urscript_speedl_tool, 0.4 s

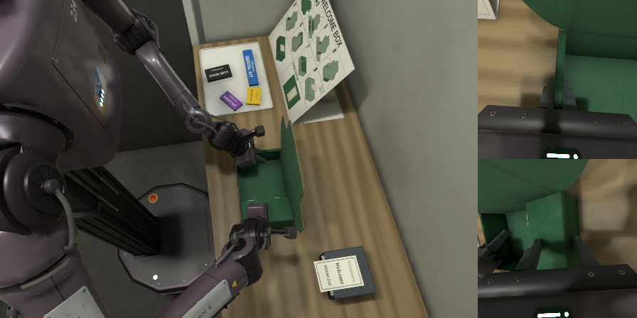R 48 898 235, 24 86 44, 8 44 -90, 53. L 42 952 449, 55 83 7, 9 2 -100, 9. Base. Camera 1775, -3 91 42, 100 3 0

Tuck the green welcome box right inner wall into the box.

speedl(in_tool([0.000, 0.001, 0.020, -0.55, 0.21, -0.18]), a=5) # right
rq_move(145) # right
speedl(in_tool([0.000, 0.000, 0.000, 0.00, 0.00, 0.00]), a=5) # left
rq_move(254) # left
set_base([0.000, 0.000, 0.000])
